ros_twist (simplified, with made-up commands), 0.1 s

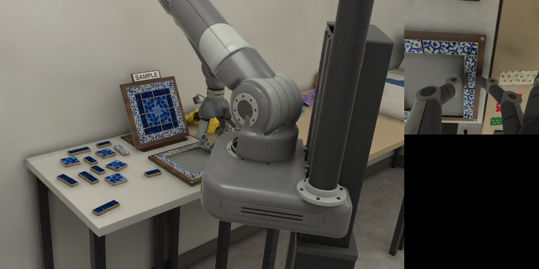R 233 -531 838, -1 -1 -100, -64 -77 1, 13, tips 0 -19 176, 30 123 158, 0 17 178, -30 124 157. Base. Camera 53 917 1482, 14 -91 -39, -98 -17 6

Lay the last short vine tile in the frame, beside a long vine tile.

twist: {linear: {x: -0.009, y: -0.004, z: 0.039}, angular: {x: 0.00, y: 0.00, z: 0.00}}
gripper: {position: 0.013}
thumb: {thumb_x: 0.000, thumb_y: 0.000, thumb_z: 0.000}
index: {index_x: 0.000, index_y: 0.000, index_z: 0.000}
middle: {middle_x: 0.000, middle_y: 0.000, middle_z: 0.000}
ring: {ring_x: 0.000, ring_y: 0.000, ring_z: 0.000}
cmd_vel: {linear: {x: 0.000, y: 0.000}, angular: {z: 0.00}}
